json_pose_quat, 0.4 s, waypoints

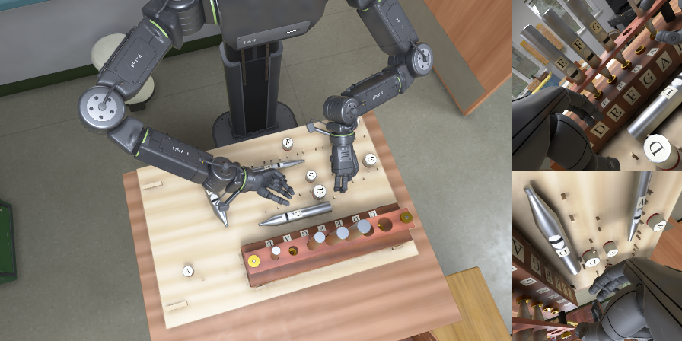R 520 -75 166, 70 70 -12, -55 43 -72, 35, tips 13 15 105, 20 63 106, 6 63 105, -8 34 55, -18 33 50. L 496 77 127, 23 -2 -97, -96 15 -23, 47, tips 12 -10 105, 20 -69 106, 6 -70 105, -8 -33 55, -18 -32 50. Base. Camera 753 -219 1133, -32 8 -94, 27 96 -1
{"right": {"position": [0.520, -0.075, 0.166], "rotation": [0.663, -0.533, 0.525, -0.008], "gripper": 0.035, "thumb": [0.013, 0.015, 0.105], "index": [0.020, 0.063, 0.106], "middle": [0.006, 0.063, 0.105], "ring": [-0.008, 0.034, 0.055], "little": [-0.018, 0.033, 0.050]}, "left": {"position": [0.496, 0.077, 0.127], "rotation": [0.080, -0.648, 0.753, -0.081], "gripper": 0.047, "thumb": [0.012, -0.010, 0.105], "index": [0.020, -0.069, 0.106], "middle": [0.006, -0.070, 0.105], "ring": [-0.008, -0.033, 0.055], "little": [-0.018, -0.032, 0.050]}, "base": [0.000, 0.000, 0.000]}

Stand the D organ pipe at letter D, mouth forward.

{"right": {"position": [0.489, -0.133, 0.148], "rotation": [0.574, -0.717, 0.396, -0.002], "gripper": 0.036, "thumb": [0.013, 0.016, 0.105]}, "left": {"position": [0.526, -0.031, 0.077], "rotation": [0.115, -0.689, 0.707, -0.113], "thumb": [0.012, -0.009, 0.105], "ring": [-0.009, -0.033, 0.055]}}
